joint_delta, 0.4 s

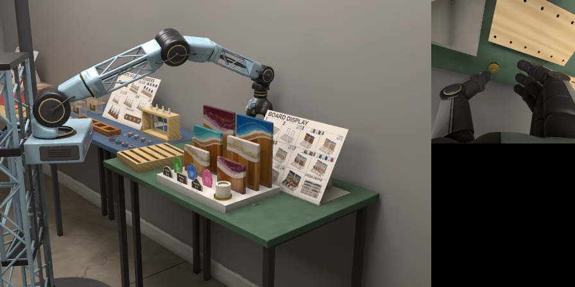R joints -8 62 25 56 -21 68 -110, 892 289 128, -3 2 -100, -76 65 4, 52, tips 0 -39 176, 30 37 178, 0 37 178, -30 37 178. Torso joints 528. Base. Camera 459 -2060 812, 10 95 -29, 99 -10 0

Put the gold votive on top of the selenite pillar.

R484579492397491514475501t500500500i500500500m500500500r500500500 B500500500
